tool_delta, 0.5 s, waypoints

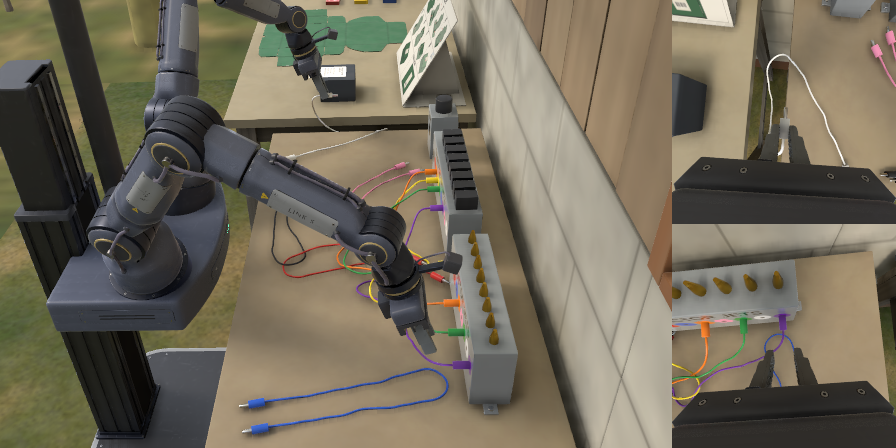R 113 808 785, 34 94 -1, -3 0 -100, 27. L -70 820 1753, 34 94 -1, -3 0 -100, 12. Base. Camera 1741, -3 59 81, 100 4 0

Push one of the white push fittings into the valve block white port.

R495501497500500500500 L558676521500500500488 B500500500
